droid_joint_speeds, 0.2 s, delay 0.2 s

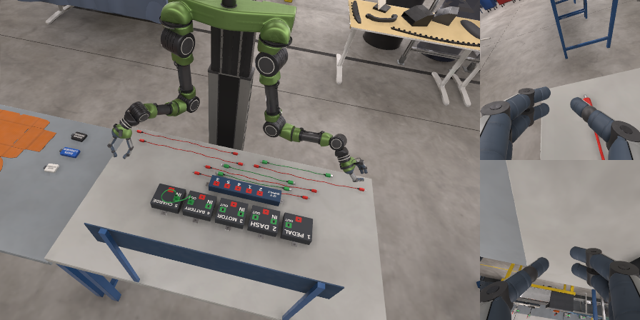R joints 25 -11 130 -19 -61 -121, 489 -407 107, 59 1 -81, -27 94 -19, 27, tips 0 -23 146, 12 21 147, -12 21 146. L joints 74 7 100 25 -62 67, 254 803 77, -6 84 -54, 94 -14 -32, 25, tips 0 22 146, 12 -20 146, -12 -20 146. Torso joints 637. Base. Camera 1243 272 1203, -63 -7 -78, -21 97 8

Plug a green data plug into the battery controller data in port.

[-0.01, -0.01, 0.01, -0.01, 0.00, 0.01, 0.79, 0.000, 0.000, 0.000, 0.000, 0.000, 0.000, 0.000, 0.000, 0.000, 0.01, 0.01, -0.01, 0.01, 0.00, -0.01, 0.80, 0.000, 0.000, 0.000, 0.000, 0.000, 0.000, 0.000, 0.000, 0.000, 0.000, 0.002, -0.239, 0.00]
